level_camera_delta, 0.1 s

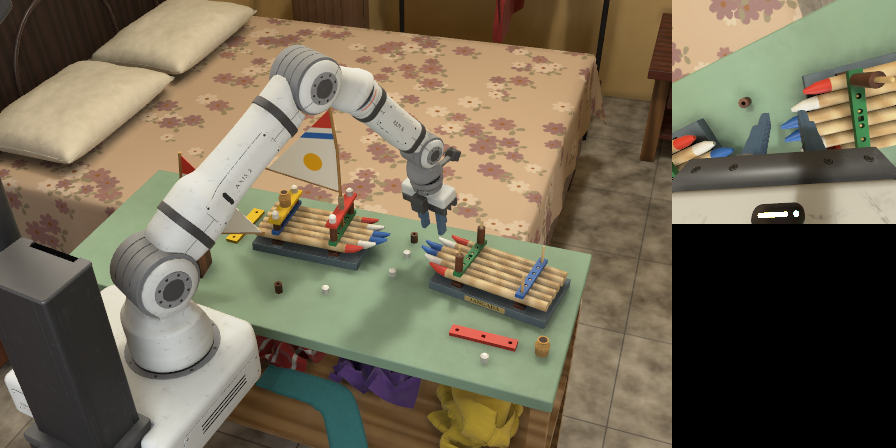R 154 1066 1424, 14 98 14, 74 0 -67, 34. Camera 1154, -3 59 80, 100 6 0

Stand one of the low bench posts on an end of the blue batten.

R464511532503503497500
